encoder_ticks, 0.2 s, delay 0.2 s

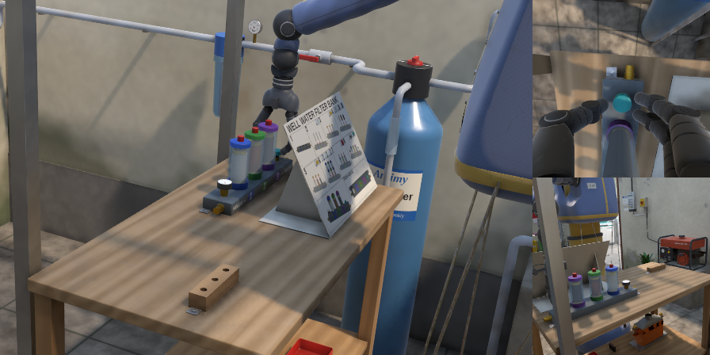R joints 86 55 -115 73 -61 5 -71, 803 -620 83, 1 0 -100, -100 -1 -1, 41, tips 0 -32 176, 15 31 178, -15 31 177. Torso joints 878. Base. Camera -21 1427 798, 36 -87 -35, -91 -41 8
3025,2676,738,2874,1353,2109,1241,41,0,-32,176,15,31,178,-15,31,177,878,0,0,2048

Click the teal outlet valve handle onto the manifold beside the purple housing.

3089,2705,758,2920,1278,2108,1246,79,0,-51,176,15,50,178,-15,50,178,878,0,0,2048
